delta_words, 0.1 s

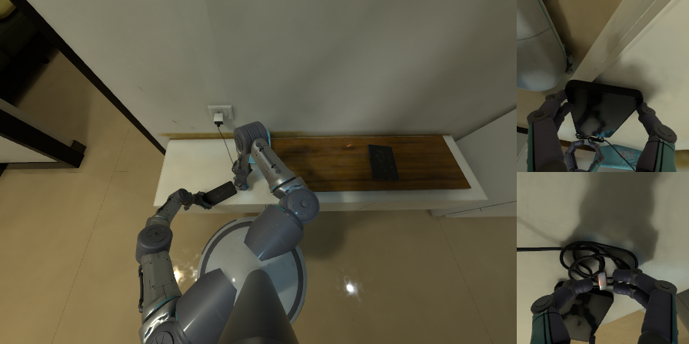R -89 818 297, -13 99 -7, 77 6 -64, 18, tips 0 -15 84, 8 14 85, -8 14 85. L -248 817 222, 37 91 21, -56 4 83, 69, tips 0 41 96, 8 -41 97, -8 -37 97. Camera 831, 0 91 41, 100 0 0

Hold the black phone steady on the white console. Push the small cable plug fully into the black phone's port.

R down 6 away 1 ccw 1t500500500i500500500m500501501 L right 0 close 15t500465496i500535497m500522498
